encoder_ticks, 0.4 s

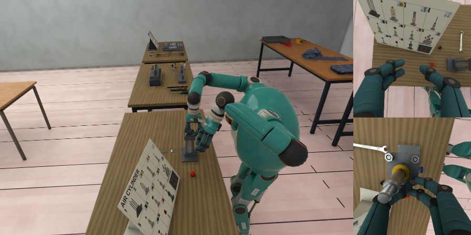R joints 111 18 -75 83 -78 90 70, 382 118 183, 1 -1 -100, -95 -32 -1, 0, tips 0 -8 144, 12 13 146, -12 -4 141. L joints 130 120 -89 127 -78 93 -47, 332 422 336, 42 8 -91, 16 -99 -2, 30, tips 0 24 146, 12 -23 147, -12 -23 147. Torso joints 482. Base. Camera 286 1203 940, 15 -85 -51, -99 -15 -3
3310,2256,1193,2997,1155,3068,2842,0,0,-8,144,12,13,146,-12,-4,141,3532,3417,1039,3495,1166,3111,1509,30,0,24,146,12,-23,147,-12,-23,147,482,0,0,2048

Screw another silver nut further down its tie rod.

3318,2262,1183,3000,1163,3058,3026,0,0,21,125,12,-15,132,-12,-15,134,3533,3417,1040,3496,1166,3111,1510,30,0,25,146,12,-23,147,-12,-23,147,482,0,0,2048
